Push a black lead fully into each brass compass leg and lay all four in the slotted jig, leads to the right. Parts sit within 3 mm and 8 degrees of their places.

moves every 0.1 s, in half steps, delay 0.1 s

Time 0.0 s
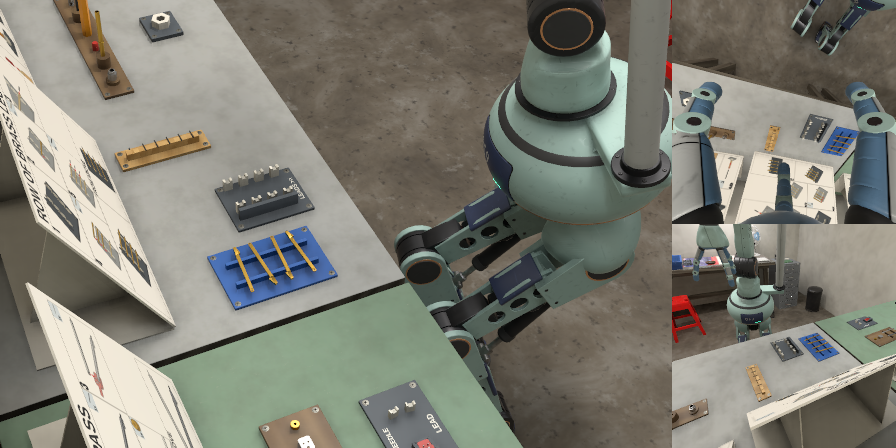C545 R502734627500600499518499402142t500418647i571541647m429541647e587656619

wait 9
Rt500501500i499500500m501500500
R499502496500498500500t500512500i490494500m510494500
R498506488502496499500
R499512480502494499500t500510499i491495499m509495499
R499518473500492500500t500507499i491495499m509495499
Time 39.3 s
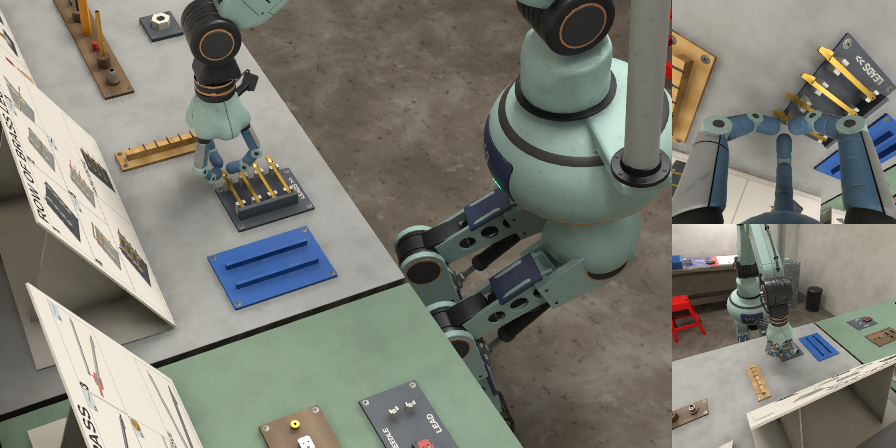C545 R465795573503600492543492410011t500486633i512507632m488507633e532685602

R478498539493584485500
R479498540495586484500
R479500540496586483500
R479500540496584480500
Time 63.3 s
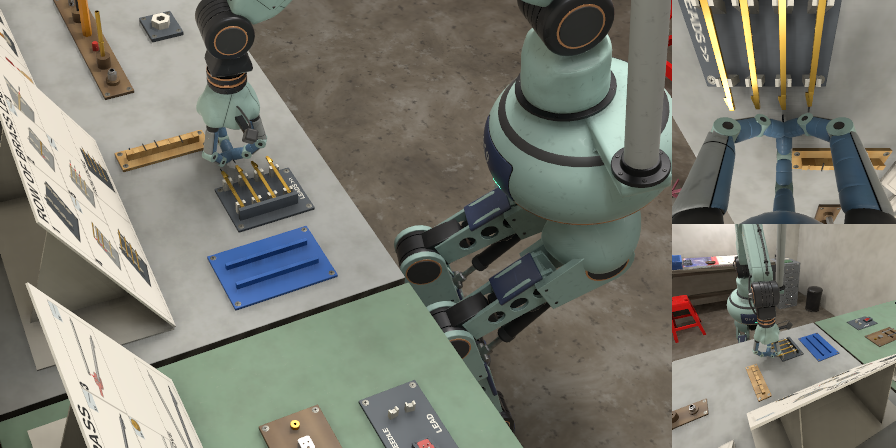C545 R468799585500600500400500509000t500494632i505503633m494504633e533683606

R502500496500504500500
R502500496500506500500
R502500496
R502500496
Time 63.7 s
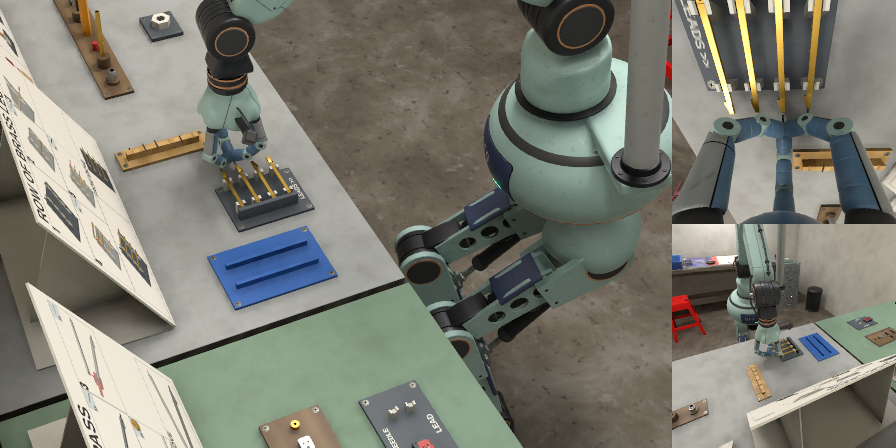C545 R468799584500600500401500511000t500494632i506503633m494504633e533683606

R502500493
hold
hold
hold
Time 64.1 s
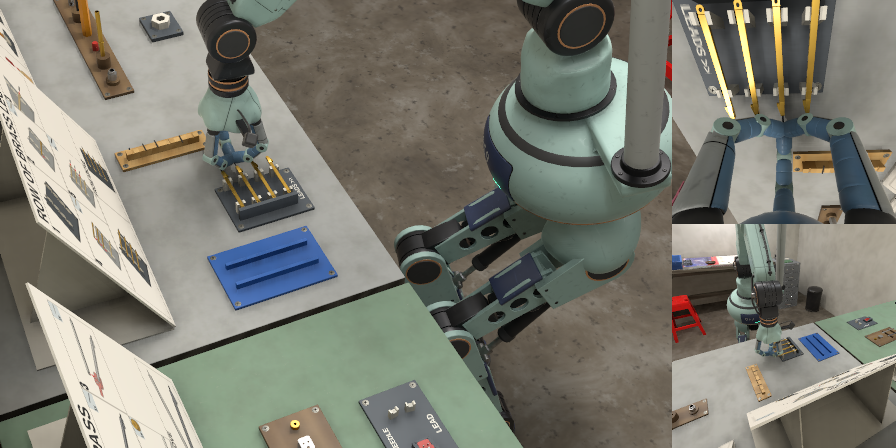C545 R468799583500600500401500512000t500494632i506503633m494504633e533683605

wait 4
R502500499
R503502497
R503500495
R502500493
R502500493
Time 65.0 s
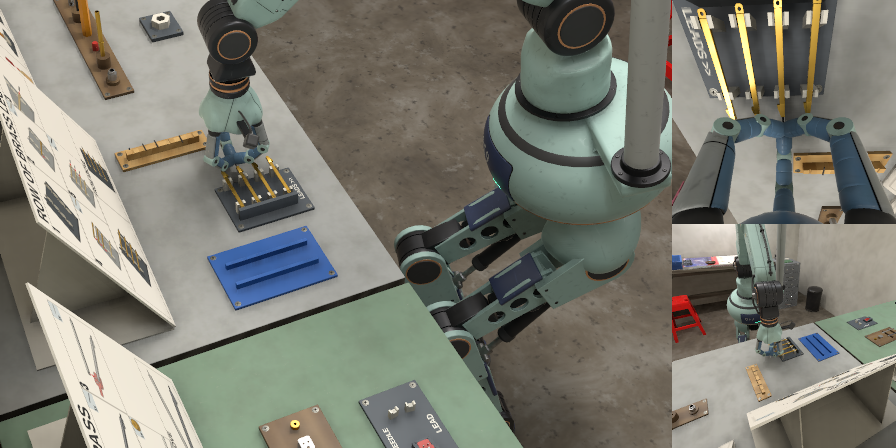C545 R469799583500600500401500512000t500494632i506503633m494504633e533683605

hold
hold
hold
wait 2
R502500499
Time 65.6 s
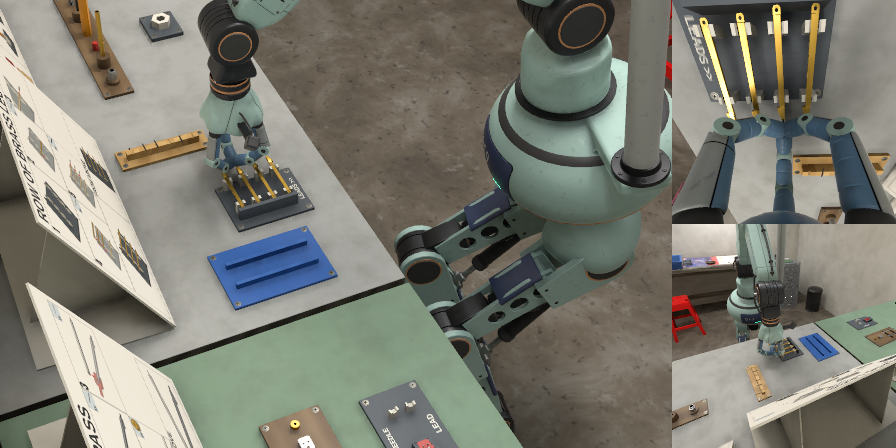C545 R469799582500600500401500512000t500494632i506503633m494504633e534683605

hold
R502500496
R502500496
Rt500501499i498499498m503498497
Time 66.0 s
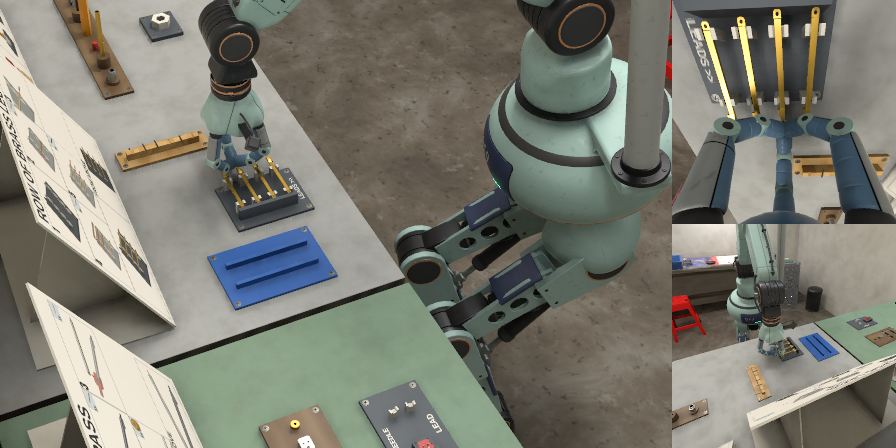C545 R470799581500600500401500512000t500494632i506503633m494504633e534683604

Rt500496500i502502499m499500499
Rt500493500i505504500m496502499
Rt500493501i505504500m496502500
Rt500495501
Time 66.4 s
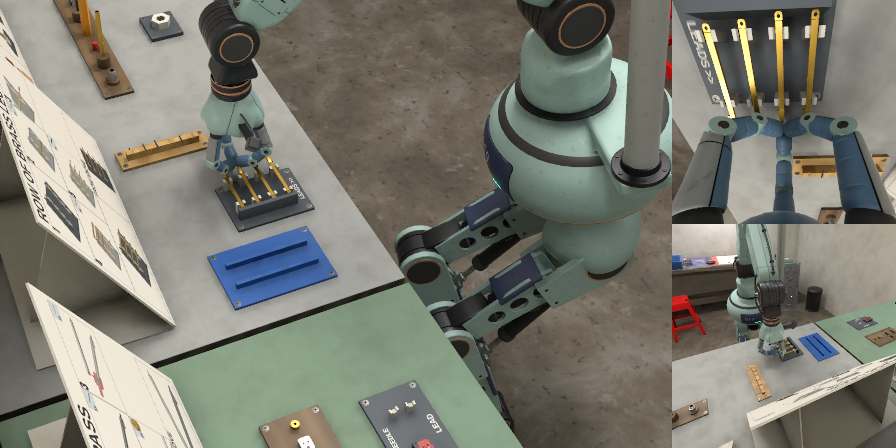C545 R470799581500600500401500512004t500489632i508505632m491505632e534683604

Rt500498500
hold
Rt500501500
R500498500493498498500
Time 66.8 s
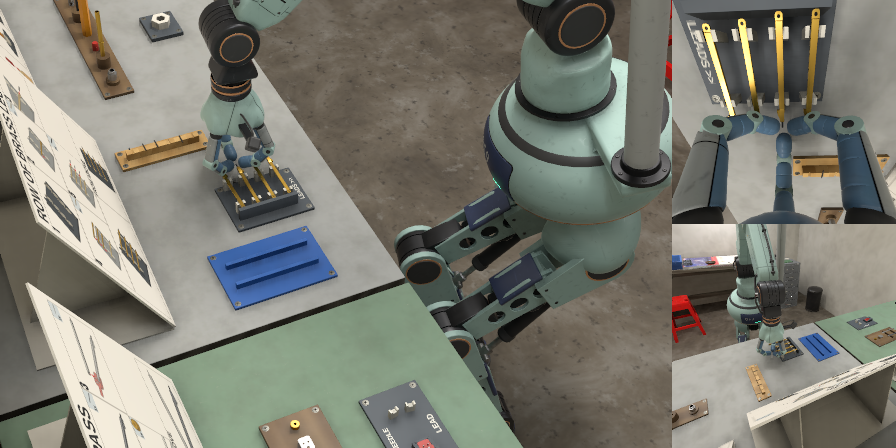C545 R470799581500600500401500512010t500486633i511507633m489506633e534683604

R500498503484498493500
R501500504477498488500
R500500503470498486500
R498500501466498484500
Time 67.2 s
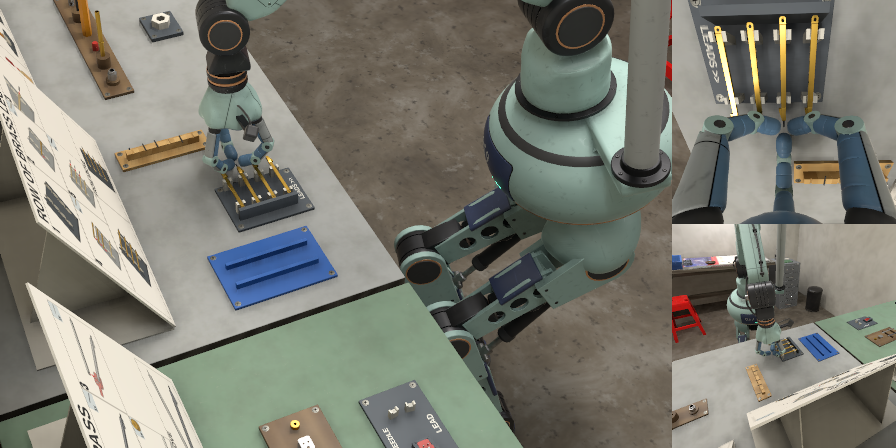C545 R470799581507599487401508510010t500487633i511507633m489506633e532683607

R498498501467498485500
R502500499477498491500
R503500495486498496500
R504500492
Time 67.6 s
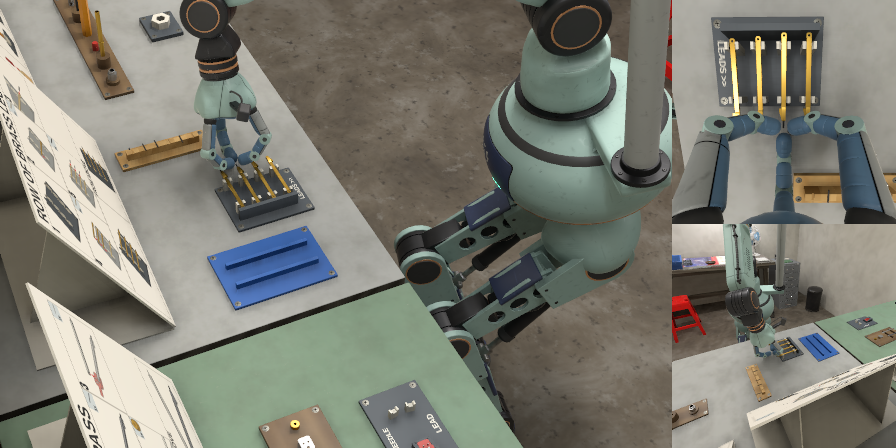C545 R470798580515593467402518505010t500487633i511507633m489506633e528686612

R504500492499500498500
R504500492
R505500493
R503500495
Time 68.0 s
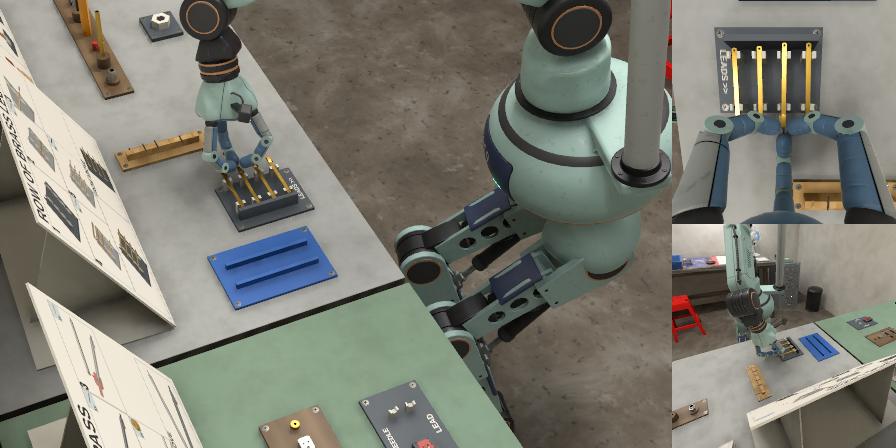C545 R471798579516593466402519505010t500487633i511507633m488507633e528687612

R503502495m500500499
R502502496
Rm501499499
hold
Rm502499500
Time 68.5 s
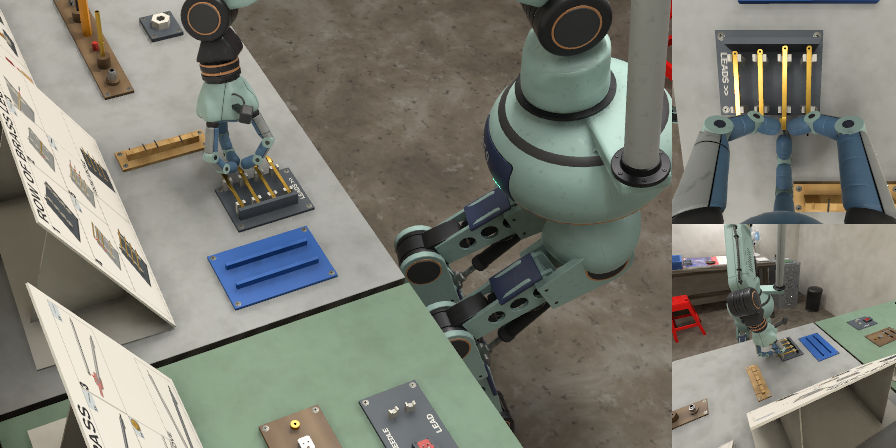C545 R471798578516593466402519505011t500487633i511507633m487508633e528686611

hold
Rm503498500
hold
R498502501
R496502508m503498499
R494502512
R494500512m501500500
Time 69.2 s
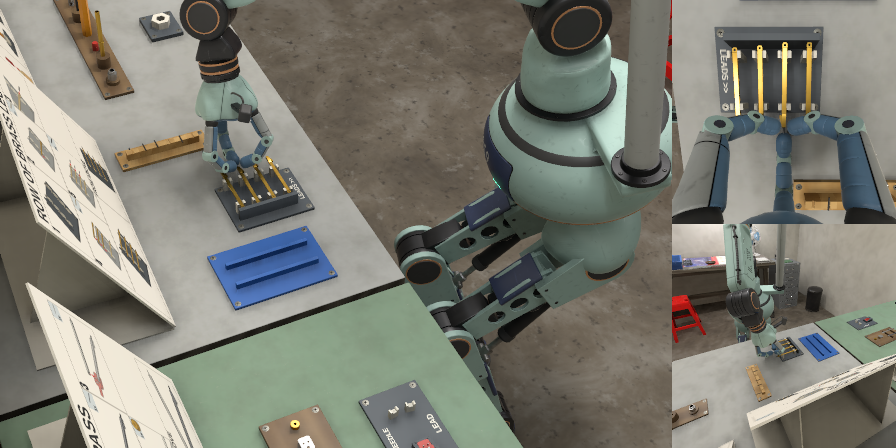C545 R471798579516593466402519505009t500487633i511507633m490506632e528687612

R494496508m499501500
R492490506
R479488509
R463486515
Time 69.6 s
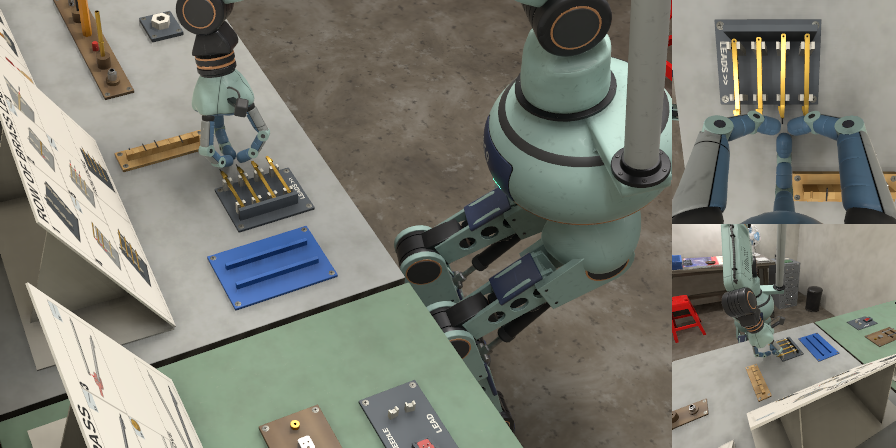C545 R469797581516593466402519505010t500487633i511507633m489506632e528687613

R444488523
R427490531
R417494537
R414496537
